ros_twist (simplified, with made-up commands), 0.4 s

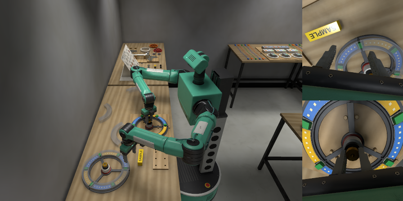R 404 -15 83, 0 0 -100, -89 -45 0, 27. L 578 338 128, 0 0 -100, 66 75 0, 73. Base. Camera 577 1145 1104, -13 -80 -58, -99 17 -1

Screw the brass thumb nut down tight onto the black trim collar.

right_twist: {linear: {x: 0.001, y: 0.000, z: 0.001}, angular: {x: 0.00, y: 0.00, z: 0.07}}
right_gripper: {position: 0.038}
left_twist: {linear: {x: 0.000, y: 0.000, z: 0.000}, angular: {x: 0.00, y: 0.00, z: 0.00}}
left_gripper: {position: 0.073}
cmd_vel: {linear: {x: 0.000, y: 0.000}, angular: {z: 0.000}}
